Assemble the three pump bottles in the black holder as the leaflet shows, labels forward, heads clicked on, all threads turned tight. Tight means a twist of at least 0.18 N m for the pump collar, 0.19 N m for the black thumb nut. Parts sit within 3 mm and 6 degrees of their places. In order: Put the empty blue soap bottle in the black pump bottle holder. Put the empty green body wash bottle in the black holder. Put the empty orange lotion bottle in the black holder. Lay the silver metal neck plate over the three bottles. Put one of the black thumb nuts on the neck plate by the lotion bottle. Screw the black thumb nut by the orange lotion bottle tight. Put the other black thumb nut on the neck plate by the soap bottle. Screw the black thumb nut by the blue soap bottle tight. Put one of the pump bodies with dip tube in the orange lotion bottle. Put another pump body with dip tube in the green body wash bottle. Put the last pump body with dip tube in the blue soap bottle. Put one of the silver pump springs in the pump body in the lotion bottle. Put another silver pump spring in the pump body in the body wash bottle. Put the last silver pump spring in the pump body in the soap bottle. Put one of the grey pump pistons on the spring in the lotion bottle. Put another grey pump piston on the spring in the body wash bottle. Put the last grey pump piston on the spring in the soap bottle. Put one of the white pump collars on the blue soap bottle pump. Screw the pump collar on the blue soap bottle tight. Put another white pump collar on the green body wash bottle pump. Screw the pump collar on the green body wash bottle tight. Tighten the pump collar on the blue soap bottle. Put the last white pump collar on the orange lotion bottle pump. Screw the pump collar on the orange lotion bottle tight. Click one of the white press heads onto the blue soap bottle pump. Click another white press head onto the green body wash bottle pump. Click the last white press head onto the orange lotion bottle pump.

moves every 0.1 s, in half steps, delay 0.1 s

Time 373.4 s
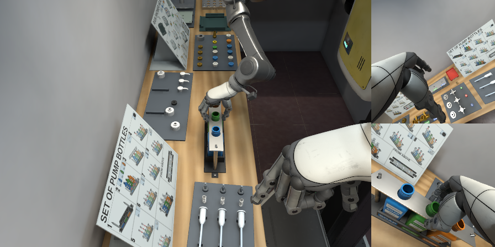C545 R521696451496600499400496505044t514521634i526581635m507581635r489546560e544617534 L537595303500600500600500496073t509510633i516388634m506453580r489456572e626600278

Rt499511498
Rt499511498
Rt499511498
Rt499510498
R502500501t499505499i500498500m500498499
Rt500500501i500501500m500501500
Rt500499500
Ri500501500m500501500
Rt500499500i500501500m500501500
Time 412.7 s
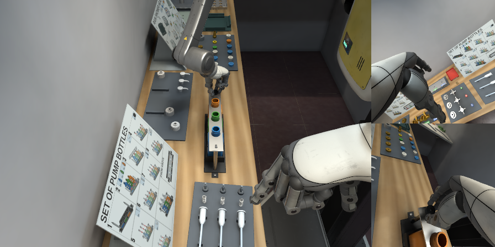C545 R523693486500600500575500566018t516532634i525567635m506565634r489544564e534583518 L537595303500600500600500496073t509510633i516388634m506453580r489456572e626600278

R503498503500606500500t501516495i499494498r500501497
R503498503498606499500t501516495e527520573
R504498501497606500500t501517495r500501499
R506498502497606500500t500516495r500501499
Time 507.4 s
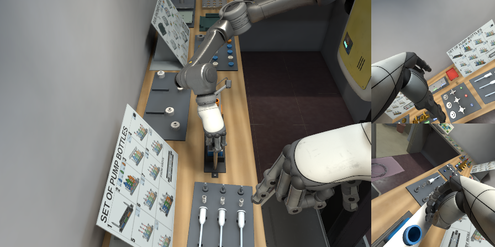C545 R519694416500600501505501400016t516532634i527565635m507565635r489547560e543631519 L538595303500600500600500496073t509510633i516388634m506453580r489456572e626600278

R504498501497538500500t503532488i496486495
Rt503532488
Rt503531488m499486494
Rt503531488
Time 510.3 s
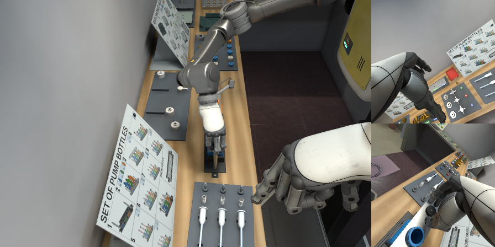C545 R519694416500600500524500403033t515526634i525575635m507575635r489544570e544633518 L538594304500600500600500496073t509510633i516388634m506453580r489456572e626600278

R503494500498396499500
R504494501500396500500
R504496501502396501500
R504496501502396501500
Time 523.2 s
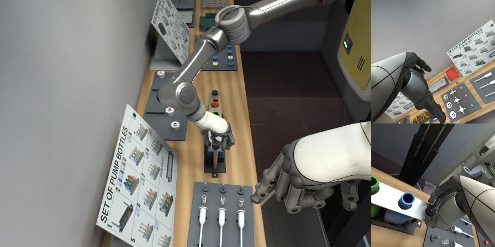C545 R519694416500600500597500476033t515526634i526575635m507575636r489544571e537624487 L537594304500600500600500496073t509510633i516388634m506453580r489456572e626600278

hold
hold
hold
hold
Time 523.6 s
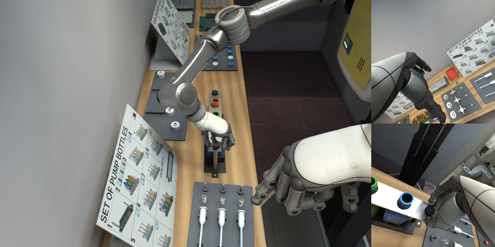C545 R519694416500600500597500476033t515526634i526575635m507575636r489544571e537624487 L537595303500600500600500496073t509510633i516388634m506453580r489456572e626600278

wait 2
Rm500498499
Rt501504500i500497500m500494499
Rt501507500i500493500m500491499
Rt502510500i500490500m500489500
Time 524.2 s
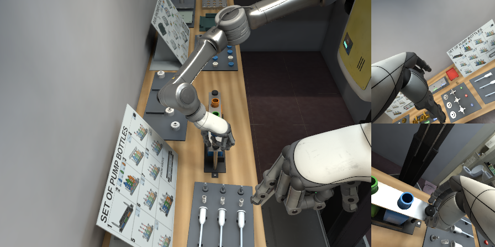C545 R519694416500600500597500476029t515528634i526574635m507572635r489544571e537624487 L537595303500600500600500496073t509510633i516388634m506453580r489456572e626600278

Rt501506500i500490500m500496500
Rt500498500i500496500m500501500
R503498503t501512496i499496498m499494497
Rt503526491i498490496m499488495r500500497
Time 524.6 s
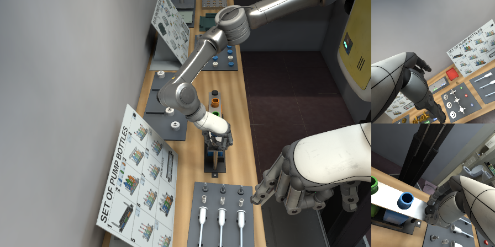C545 R519694416500600500597500476020t515530635i526567636m507567635r489544571e537624487 L537595303500600500600500496073t509510633i516388634m506453580r489456572e626600278

R503498503500504500500t503524492i498491497m499489496
R503498503500530500500t502524492r500500497
R504498501500564500500t503528490i497488495m500489495r500500497
R504498501499584502500t503531488i497485495m500488495r500500497
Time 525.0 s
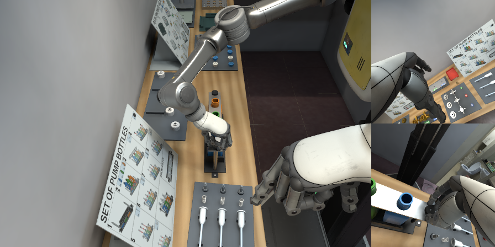C545 R519694416500600501592501461017t516532634i526567635m506564634r489544568e537626494 L537595303500600500600500496073t509510633i516388634m506453580r489456572e626600278

R506498502497586500500t504535485i497484494m499487494r500500497
R504496501496560499500t505539482i497483493m499484492r500501497
R504498501498526499500t505541481r500501497
R506498500t505540482i496483493r500501497
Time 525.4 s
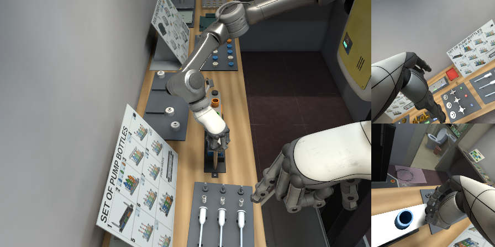C545 R518694416499600500563500422016t516532634i527565635m507563634r489544564e539628506 L537594304500600500600500496073t509510633i516388634m506453580r489456572e626600278

Rt504538483m498486492
Rt504536484i496485494m498487494r500501498
Rt504535485m498488494
Rt504534486i497486495m499489495r500502499
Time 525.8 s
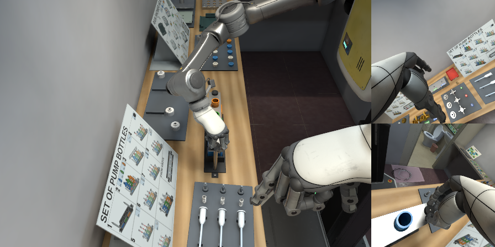C545 R518694416500600500562501422016t516532634i525566635m507563634r489545561e539628506 L537595303500600500600500496073t509510633i516388634m506453580r489456572e626600278

Rt504534486
Rt504534486
Rt502519494i499492497m499494497
Rt500502500i500499500m500499500r500499500
Rt500499500i500501500m500501500
hold
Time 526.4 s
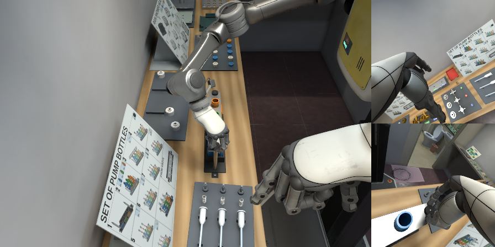C545 R519694415500600500562500422019t515530635i526566635m507563634r489546560e539628506 L537595303500600500600500496073t509510633i516388634m506453580r489456572e626600278

Rt500501500i500502500m500501500
Rt500501499m500501500
Rt500498499i500505500m500505500
Rt499496499i500508500m500512500r500498505
Ri500506500r500499506
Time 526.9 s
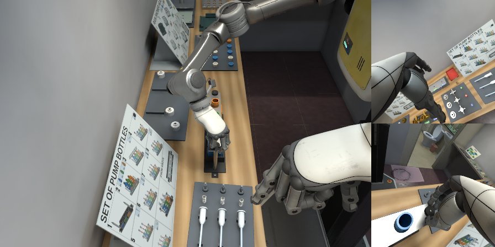C545 R519694415500600500562500421028t515526634i525572635m507569634r489545561e539628507 L537595303500600500600500496073t509510633i516388634m506453580r489456572e626600278

Rt500499500m500506501r500500507
Rr500499506
Rr500499505
Rt500501500
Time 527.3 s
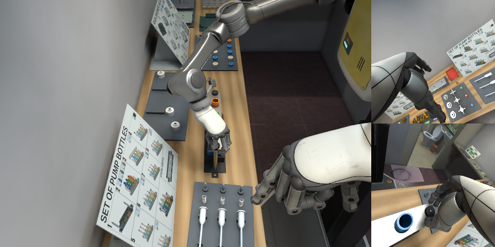C545 R519694415500600500562500421034t514525634i526575635m507575635r489544570e539628507 L537595303500600500600500496073t509510633i516388634m506453580r489456572e626600278

hold
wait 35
R503482505
R504462508
R502436513e493474515
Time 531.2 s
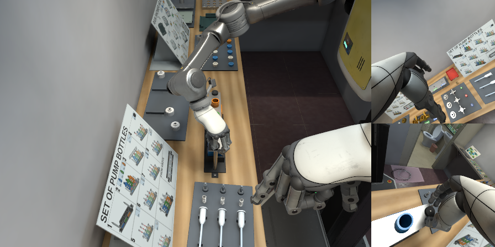C545 R519692416500600500562500421033t515526634i526575635m507575635r489544571e539628507 L537595303500600500600500496073t509510633i516388634m506453580r489456572e626600278

R503418515
R504430514
R504452508
R503476505
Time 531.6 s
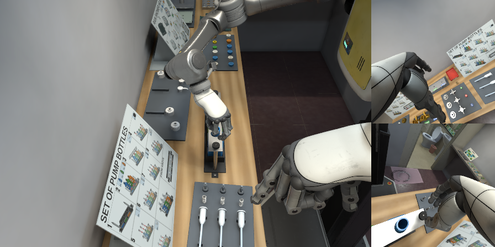C545 R519678418499600500562501421033t515526634i526575635m507575635r489544571e537621512 L537595303500600500600500496073t509510633i516388634m506453580r489456572e626600278

hold
hold
R502498501
hold
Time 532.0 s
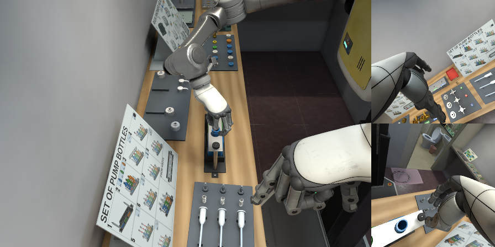C545 R519675419500600500562500421033t515526634i526575635m507575635r489544571e537619512 L537595303500600500600500496073t509510633i516388634m506453580r489456572e626600278

hold
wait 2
R502494501496502499500
R501486498490508499500e501494514
R500478497484514500500e501482527
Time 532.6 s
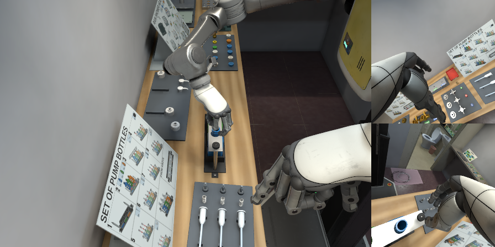C545 R519674418500600498561498420033t515526634i526575635m507575635r489544571e537619514 L537595303500600500600500496073t509510633i516388634m506453580r489456572e626600278

R496470499479518498500e502476535
R493462499474526494500e505474544
R486456504471534491500e510468556
R475448511468542491500e515462565
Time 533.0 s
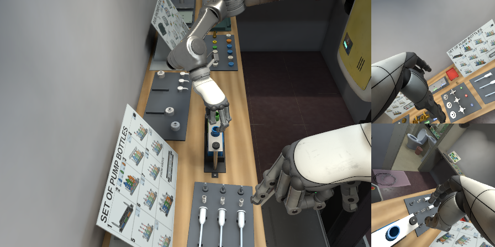C545 R518668417501599485549486414033t515526634i526575635m507575635r489544571e538614521 L537595303500600500600500496073t509510633i516388634m506453580r489456572e626600278

R465446520469552490500e520460569
R452448535472562487500e528458576
R437454556476572485500e533454578
R425466583480580483500e539454578
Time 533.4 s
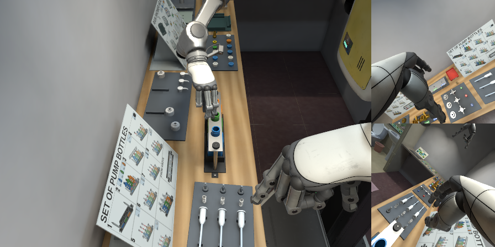C545 R508656421498592462506462408033t515526634i526575635m507575635r489544571e544601541 L537595303500600500600500496073t509510633i516388634m506453580r489456572e626600278

R420480607487584481500e545450577
R425500635496588481500
R435518660504590480500e557456569
R454530678511590478500e559454563
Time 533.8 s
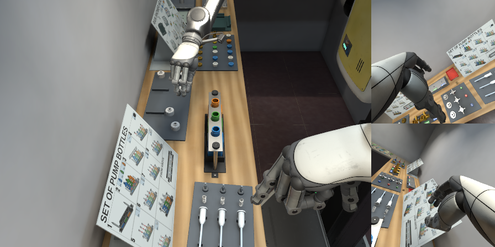C545 R492653442487591460452459422033t515526634i526575635m507575635r489544571e552592553 L537595303500600500600500496073t509510633i516388634m506453580r489456572e626601278

R482546689518586476500e559456558
R510552687521578476500e556460548
R530546675523568475500e551464538
R544544655523560475500
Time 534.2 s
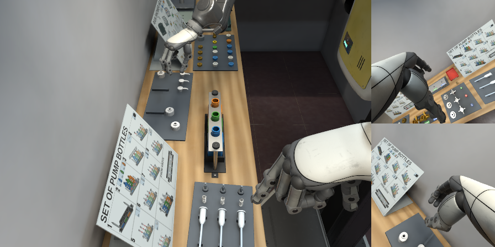C545 R487662482485596479409478465033t515526634i526575635m507575635r489544571e565583567 L538594304500600500600500496073t509510633i516388634m506453580r489456572e626600278

R552536628522548477500
R549526599518536481500
R538516566513524485500
R523510535508514491500
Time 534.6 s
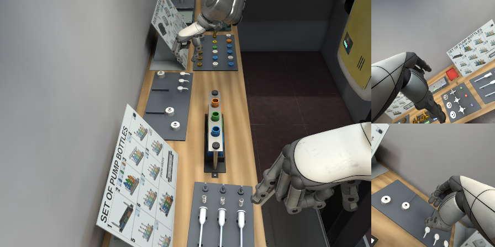C545 R498670512497600497400497501033t515526634i526575635m507575635r489544571e576577574 L538595304500600500600500496073t509510633i516388634m506453580r489456572e626600278

R510502513
hold
hold
hold
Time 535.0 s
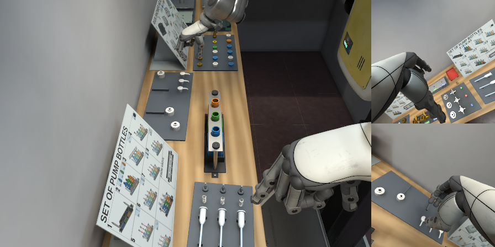C545 R500671515500600499400500505033t515526634i526575635m507575635r489544571e576577574 L537595304500600500600500496073t509510633i516388634m506453580r489456572e626600278

hold
hold
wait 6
L500516503497500500500t500497500i500505501
L499536504t501494501i500508501
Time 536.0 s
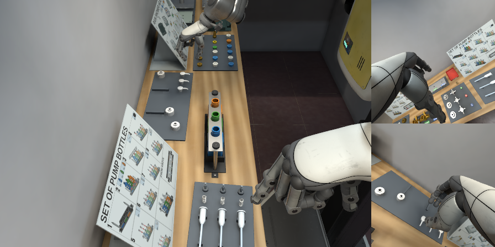C545 R500671515500600500400500504033t515526634i526575635m507575635r489544571e576577574 L537595304500600500600500496073t509510633i516388634m506453580r489456572e627601278

L496562507494502500500t501491501i500510501
L495584509490502502500t502490500i500510500
L495596512489502501500t502490500i500510500
L494598516489502501500t502490500i500511500
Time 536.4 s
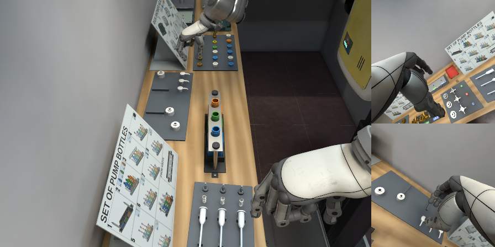C545 R500671515500600500400500504033t515526634i526575635m507575635r489544571e576577574 L536611305500600494600500495056t510499634i516401635m506453580r489456572e631610280

L494598519489502501500t502490500i500511500
L495596522487500502500t502489500i500511500
L495596525487500502500t502490500i500511500
L497598529487502502500t502490500i500511500
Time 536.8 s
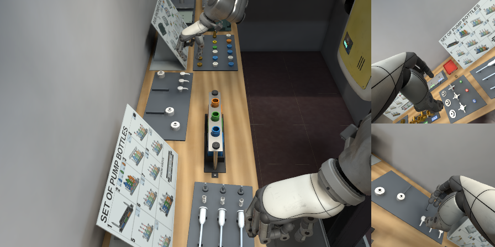C545 R500671515500600500400500504033t515526634i526575635m507575635r489544571e576577574 L534632308500599485600499494036t513486634i516415635m506453580r489456572e634617281

L498596533487502502500t502491500i500505500
L499596536487502502500t501493500i500505500
L499594538487502502500t499501500i500505499r500500499
L498592543487502502500t500493498i501515497m500500498r500500497
